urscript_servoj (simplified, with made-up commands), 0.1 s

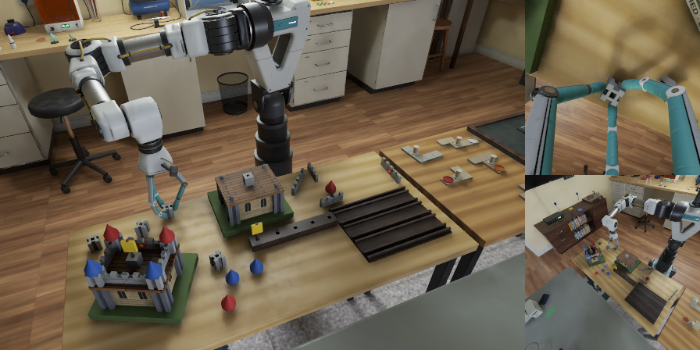R joints 105 111 -107 112 -97 85 -75, 285 -531 27, 0 0 -100, -22 -98 0, 29, tips 0 -17 200, 19 11 200, -20 11 200. Torso joints 277. Base. Camera 1082 -665 720, -69 38 -61, 51 86 -4
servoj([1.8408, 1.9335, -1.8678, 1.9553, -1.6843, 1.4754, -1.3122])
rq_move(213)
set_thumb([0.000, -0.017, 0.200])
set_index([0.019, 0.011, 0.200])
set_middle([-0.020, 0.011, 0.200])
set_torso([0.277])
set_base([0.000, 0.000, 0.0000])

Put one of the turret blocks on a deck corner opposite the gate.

rq_move(240)
set_thumb([0.000, -0.009, 0.197])
set_index([0.003, 0.002, 0.195])
set_middle([-0.004, 0.002, 0.195])
set_base([0.000, 0.000, 0.0001])
